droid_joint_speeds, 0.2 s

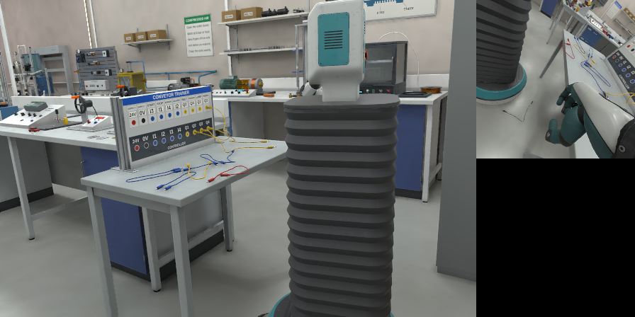R joints -41 81 68 145 -60 -109, 175 -574 844, -8 5 -100, 56 83 0, 18, tips 16 23 107, 17 70 108, 6 43 75, -10 40 66, -22 39 60. Torso joints 432. Base. Camera -151 1378 1256, 33 -91 -25, -94 -33 -6

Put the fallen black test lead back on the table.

[0.03, -0.02, 0.00, -0.04, 0.00, 0.02, 0.81, 0.000, 0.000, 0.000, 0.000, 0.000, 0.000, 0.000, 0.000, 0.000, 0.000, 0.000, 0.000, 0.000, 0.000, 0.000, 0.000, -0.131, 0.043, -0.56]
